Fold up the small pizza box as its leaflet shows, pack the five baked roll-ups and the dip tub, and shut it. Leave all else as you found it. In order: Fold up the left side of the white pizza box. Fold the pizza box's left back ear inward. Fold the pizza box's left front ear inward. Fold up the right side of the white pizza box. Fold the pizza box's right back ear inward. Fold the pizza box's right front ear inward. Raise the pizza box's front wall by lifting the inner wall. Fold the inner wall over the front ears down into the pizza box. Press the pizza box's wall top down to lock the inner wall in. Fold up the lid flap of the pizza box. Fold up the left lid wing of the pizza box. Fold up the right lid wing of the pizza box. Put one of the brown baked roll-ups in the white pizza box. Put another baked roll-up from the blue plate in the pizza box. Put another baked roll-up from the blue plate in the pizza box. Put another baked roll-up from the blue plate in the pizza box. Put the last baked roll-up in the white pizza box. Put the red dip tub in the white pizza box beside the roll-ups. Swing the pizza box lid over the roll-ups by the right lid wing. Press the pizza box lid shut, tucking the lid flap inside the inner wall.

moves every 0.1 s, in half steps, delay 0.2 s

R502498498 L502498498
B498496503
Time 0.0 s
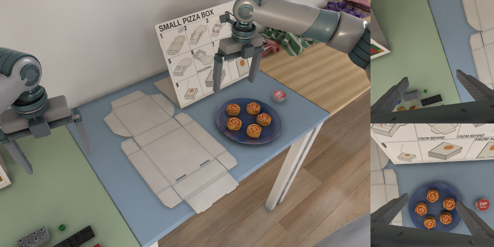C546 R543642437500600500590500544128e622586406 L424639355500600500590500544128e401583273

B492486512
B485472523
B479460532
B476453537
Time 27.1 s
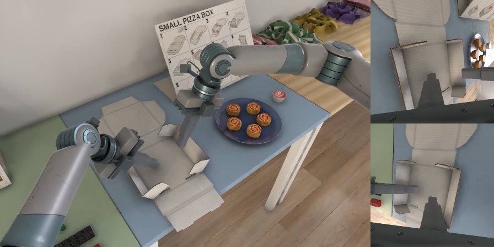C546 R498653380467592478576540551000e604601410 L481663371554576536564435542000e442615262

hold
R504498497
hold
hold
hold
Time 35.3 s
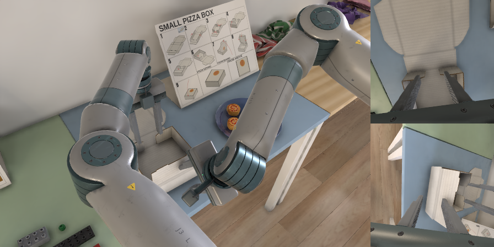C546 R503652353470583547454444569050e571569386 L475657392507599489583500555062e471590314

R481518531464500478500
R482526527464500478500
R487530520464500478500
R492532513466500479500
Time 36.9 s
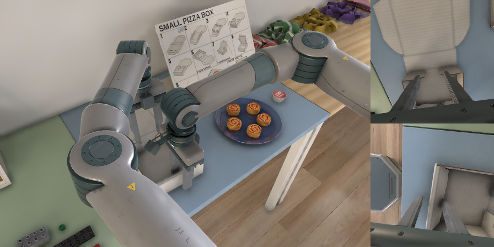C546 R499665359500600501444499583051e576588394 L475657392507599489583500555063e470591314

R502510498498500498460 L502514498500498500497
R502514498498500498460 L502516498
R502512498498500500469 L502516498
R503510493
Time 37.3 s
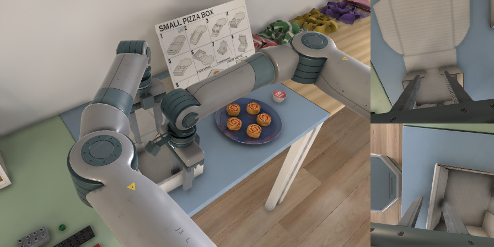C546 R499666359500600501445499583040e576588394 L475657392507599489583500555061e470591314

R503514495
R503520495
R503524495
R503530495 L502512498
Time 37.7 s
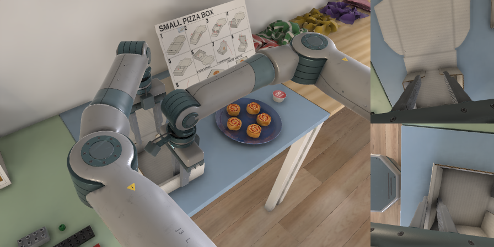C546 R499666359500600501445499583023e576588394 L475658392507599489583500556061e470591314

R503532495 L502502498
R503534495 L502488500
L500472500
L500458500
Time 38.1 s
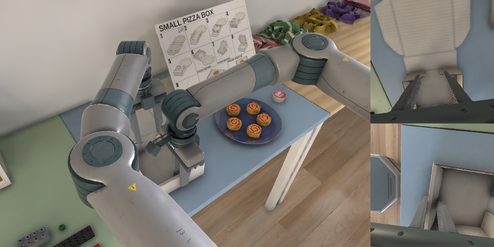C546 R499666359499600501445499583023e576589394 L475657391507599489583500556060e470591314

L500466498
hold
hold
hold
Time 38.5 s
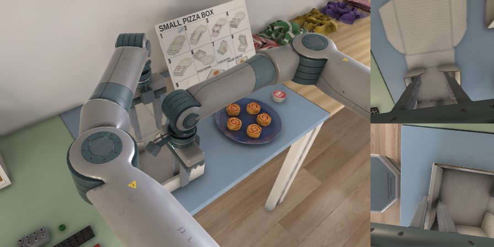C546 R499666359499600501445498583023e576589394 L475652391507599489583500556060e471588314

hold
hold
L498500500
L496500501
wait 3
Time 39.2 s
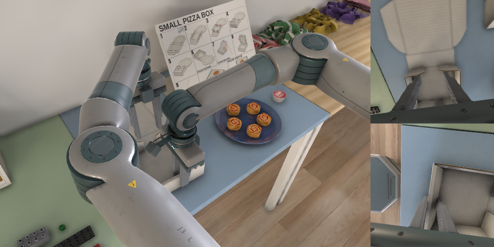C546 R499666359499600501445498583023e576589394 L475651391507599489583500556060e471588314

R503524495
R503514493
R503506493 L500500500
R505502491497500496500
R505500491
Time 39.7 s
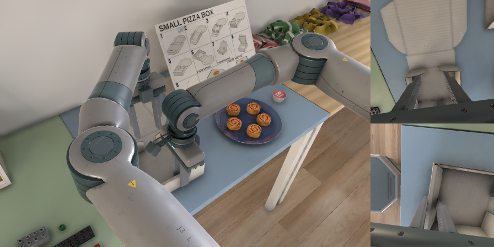C546 R499666359499600501445498583023e576588395 L475652392508599489583500556060e471588314

hold
R505500493 L502498498
hold
hold
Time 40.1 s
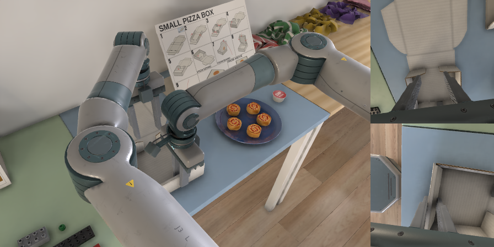C546 R499666359499600501445498584022e576588395 L474652392508599489583500556060e471588314

hold
L504510497500502500512
L507520495500504500500
L505528495
L504530497e506512509
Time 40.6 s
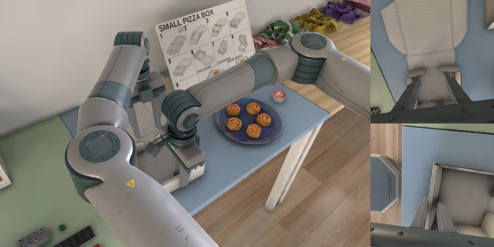C546 R499666359499600501445499584021e576588394 L474652392508599489583500556061e471588314

R505502495e495502497 L502528500e505514505
L502522500e505516507
L502518498e503514506
hold
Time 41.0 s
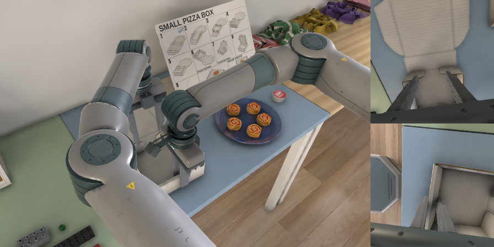C546 R499666359499600501445498584021e576588394 L475657391507599488584500555071e470590314

hold
hold
hold
R497502507497500496520
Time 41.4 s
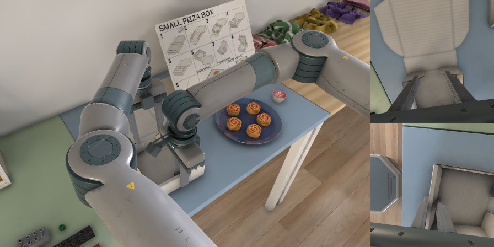C546 R500666359499600502445498583020e576587394 L475657391507599489584500555069e470590314

R490500514
R488506516
R493512507
R498512500
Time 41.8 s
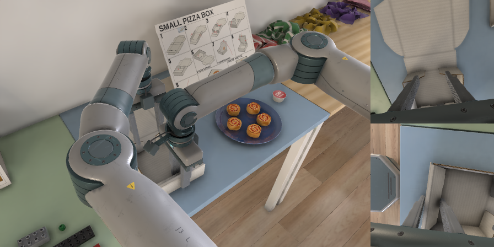C546 R498666360500600501445499583040e575587394 L475657391507599489584500555069e470590314

R500508500
hold
hold
hold
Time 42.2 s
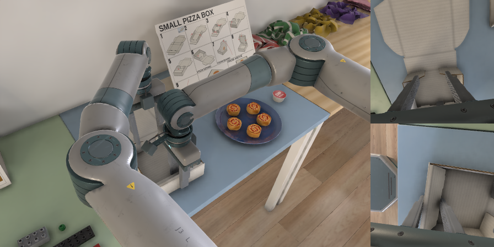C546 R498668361501600500445500583041e575589394 L475657391507599489584500555069e470590314

R508500489
R515500479500500502500
R513500480
R508498489
hold
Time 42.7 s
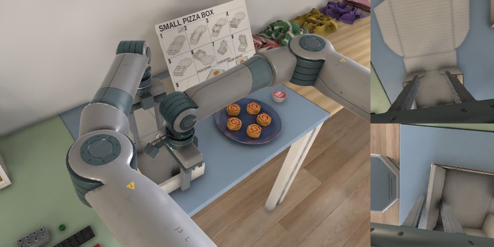C546 R499668359500600500445500583041e575589394 L475657392507599489584500555069e470590314

hold
hold
R502496498500500500468
hold
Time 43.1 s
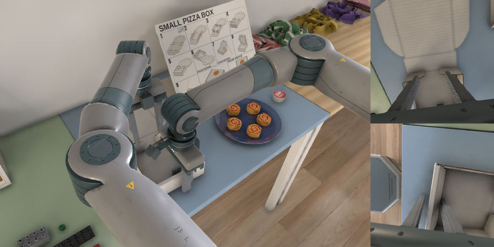C546 R500668358500600501445500583040e575589394 L475657392507599489584500555069e470590314

hold
hold
hold
hold
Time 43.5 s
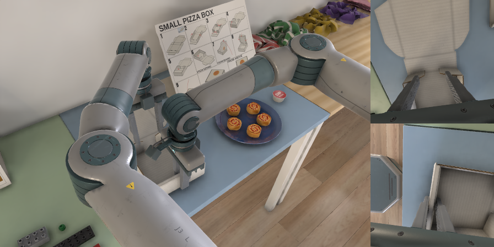C546 R500668358500600501445499584017e575589394 L475657392507599489584500555070e470590314

hold
R502500500 L503510495
R502502498 L503506495
R504504497 L503504495
hold
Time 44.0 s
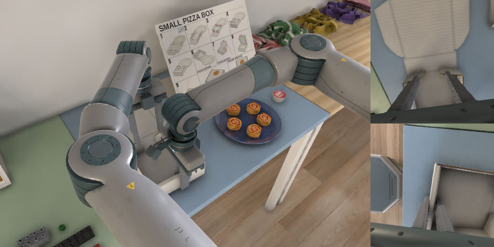C546 R500668358500600501445500584016e575589394 L475657392507599489584500555070e470590314

hold
R502500498
hold
hold
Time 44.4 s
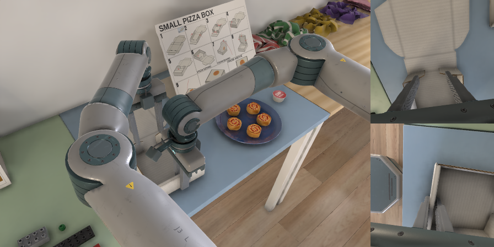C546 R500668357500600501445499584015e576589394 L475657392507599489584500555070e470590314

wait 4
L504498497
L504486497
L502472498
L502462498
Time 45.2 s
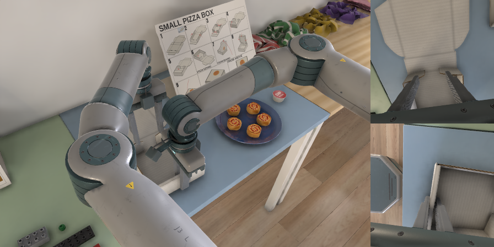C546 R500668357500600501445499584015e575589394 L475657392507599489584500555071e470590314

L502470498
hold
hold
R502498500500500500490
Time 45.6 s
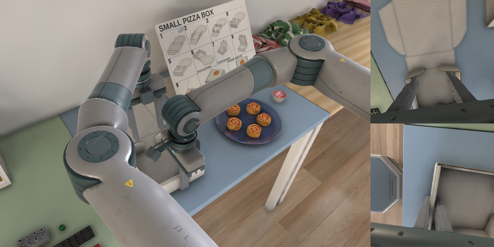C546 R500668357500600501445500584013e575589394 L475652391507599489584500555072e470587314

hold
R502498500500500500495
hold
hold
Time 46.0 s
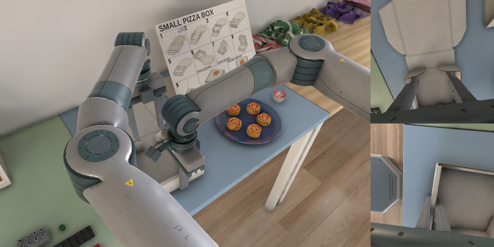C546 R500668357500600500445500583009e575589394 L475652391508599488584500555072e470587314

hold
L504496497
L506496497
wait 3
R502502498500500500504 L490494475504498489494
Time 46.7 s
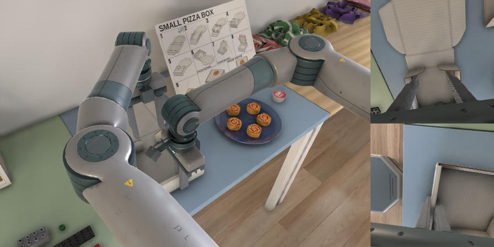C546 R500669357500600500445500583009e575589394 L475652391507599488584500555072e470587314

R502506498 L480488453508496476500
R502510498 L467484434513494467494
R500510498 L468484428517494465500
L476486427517492465494e426528396
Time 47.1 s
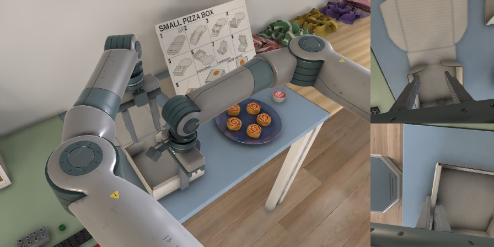C546 R500669357500600500445500584009e575590394 L473650386516598492583491556060e465588309

L486486425515492465500
L503488418514492463494
L522490413515494465500
R502504500 L544494408513494467494
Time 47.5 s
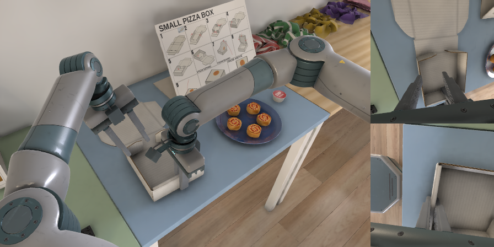C546 R500669357500600500445500583009e575590394 L469648373536593503576468557048e451593289

R502502500 L562496409513494469500e462544380
L570498418511494470494e472542391
L568502430510496472500e481536410
L559518452507498481494
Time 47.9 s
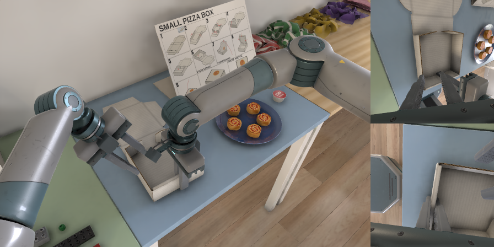C546 R500669357500600500445500584009e576590394 L477647357553583513565449556036e442600266

L548532474
L531540489501500496494
L516540497
L506536499498500498494
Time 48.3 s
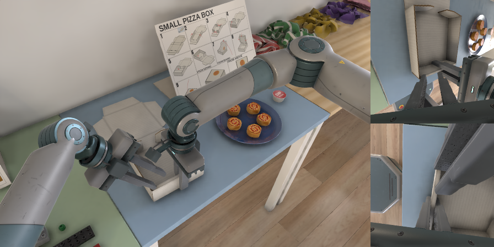C546 R500669357500600500445500583009e576590394 L486651349561577518559440555024e439606253

R502500498 L506542501
L509538503498502498494
hold
L513530506500500500497
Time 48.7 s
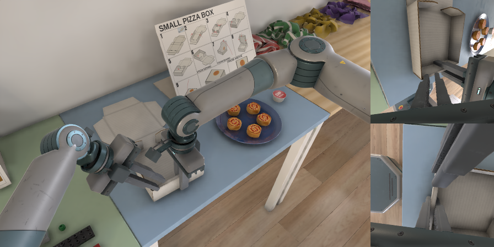C546 R500669357501600500445500584010e575591394 L486654348562576517558440555008e439608252

hold
hold
R499498496500500500510 L520530509
R499496496500500500504 L522534509
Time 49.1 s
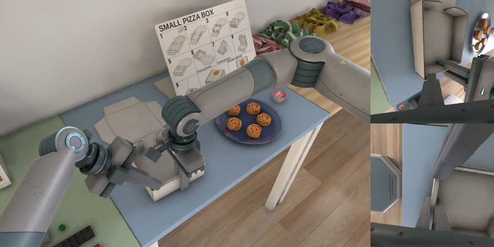C546 R500669357501600500445500584009e576591395 L485655348562576517558440555000e439609252

R500488498 L524536510
R500482502
R500482500
L515534504
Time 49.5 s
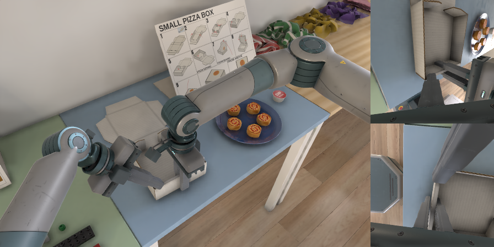C546 R500668357501600500445500584014e575590394 L486655349563576518558439555000e439609252

R502496502
hold
hold
hold
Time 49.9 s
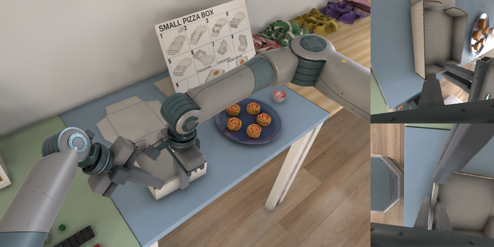C546 R500667357501600500445500584014e575589394 L486655349563576518557439555000e440610252

hold
hold
hold
R503500504
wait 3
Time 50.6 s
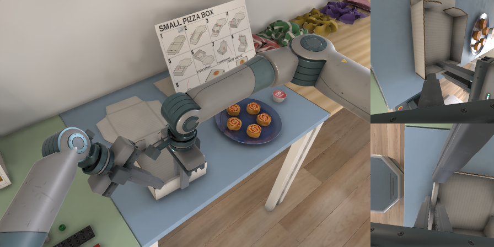C546 R500667357501600500445500584013e576589394 L486655349563576518557439555000e440610252

R500498502500500500511
hold
hold
hold
R502496500
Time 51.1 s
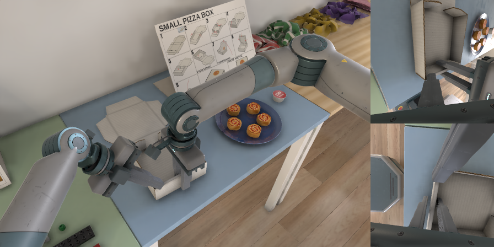C546 R500667357501600500445500584024e576589394 L486655349563576518557439555000e440610252

R502476500e497480496
R502450502
R500418502
R505400503498502502500 L515530504
R511402506493512505500 L514508502
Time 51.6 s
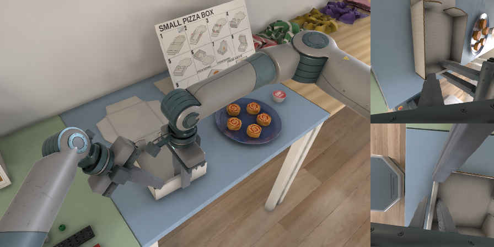C546 R500663357501600501445500584024e576586394 L486655349563576518557439555000e440609252

R522418513487526510500e551464528 L509482507497502505500
R531444517482534513500e563484538 L488458528496510515500
R533462517480536513500e572496543 L460440553498518527500
R531482513480536513500 L442446578498524537500
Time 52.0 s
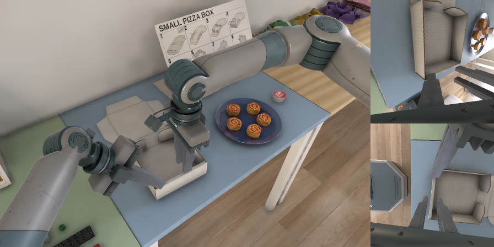C546 R502647358498600497451501587024e581578396 L487655349562576517558440555000e440609253

R524492510480538513500 L436466595498524539500e536438636
R515498508480538513500 L445484608497526541500e555440649
R511498504480538515500 L454494613497524541500
R504498501480536515500 L467498609497524541500
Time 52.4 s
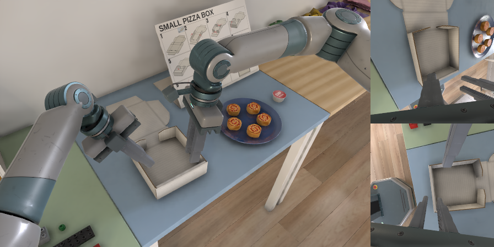C546 R507641361487598487472509596024e594578404 L478646361549587509574453547000e443599271

R502498498482534513500 L477500593498524539500
R500498498487524508500 L487500559501516528500
L494500527501508516500
hold
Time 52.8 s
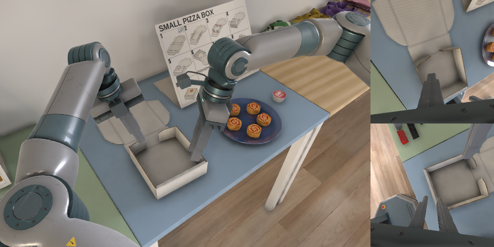C546 R508641362474594480494519598024e603582409 L471645381529596501590473535000e455591295

hold
hold
hold
hold
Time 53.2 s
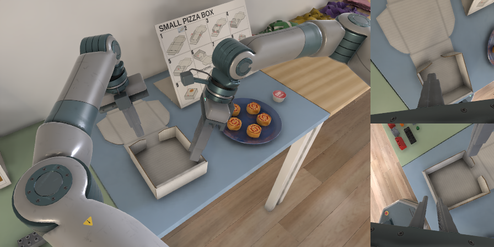C546 R507641362472593479499522598024e605583409 L470646384522598500592479532000e458589300

R501500496
hold
R501500496
hold
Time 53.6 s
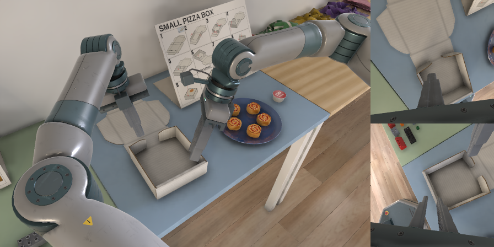C546 R507641362472593478498522598024e605583409 L470646384522598500592479532000e458589300

hold
B503501499
B511502496
B523505492
R498502502500500500500 B533507489
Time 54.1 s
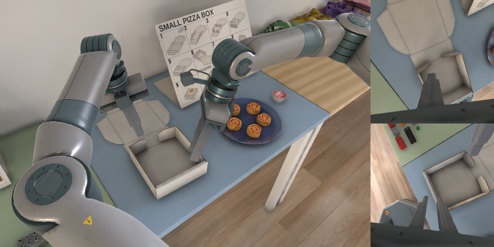C546 R507641362472593479499522598024e604583410 L470645385522598500593479532000e458589300

B540508487
B543509486
B542509486
B537508487
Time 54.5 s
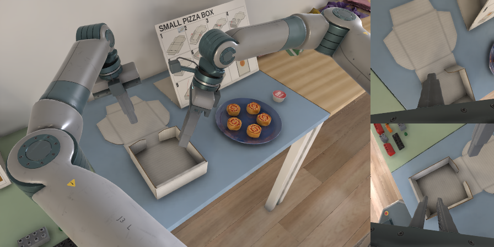C546 R499642376471594480502522598024e599583418 L462646400522598499593479529000e450589314

R504496497 B528506490
B517504494
hold
hold
